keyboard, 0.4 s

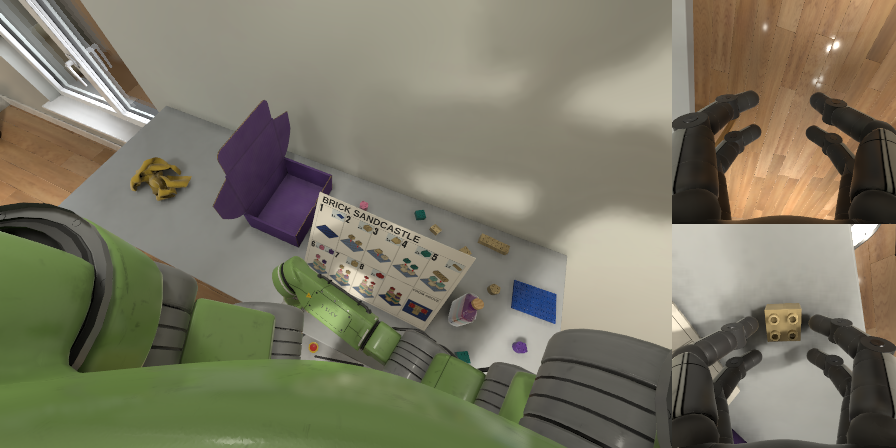R -97 858 174, 0 100 0, -72 0 -70, 45, tips 18 -31 146, 18 31 147, -18 31 147, -18 -31 147. L -495 659 29, 0 100 0, -17 0 -98, 46, tips 18 31 147, 18 -31 147, -18 -31 147, -18 31 147. Base. Camera 880, 0 89 45, 100 0 0

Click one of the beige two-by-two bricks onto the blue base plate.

R> x21 thumb 0 12 0 index 0 -12 0 middle 0 -12 0 ring 0 12 0
